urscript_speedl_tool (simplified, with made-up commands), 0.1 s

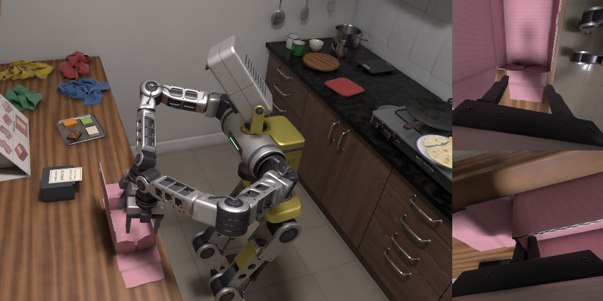R -293 1118 1103, -44 88 -18, 37 0 -93, 3. L -182 1023 903, -14 99 -1, 97 14 18, 75. Base. Camera 1141, 5 60 79, 100 -8 0

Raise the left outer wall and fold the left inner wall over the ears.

right: speedl(in_tool([0.000, 0.000, 0.000, 0.00, 0.00, 0.00]), a=5)
right: rq_move(255)
left: speedl(in_tool([-0.168, 0.017, -0.023, 0.50, 0.25, 1.51]), a=5)
left: rq_move(138)
set_base([0.000, 0.000, 0.00])
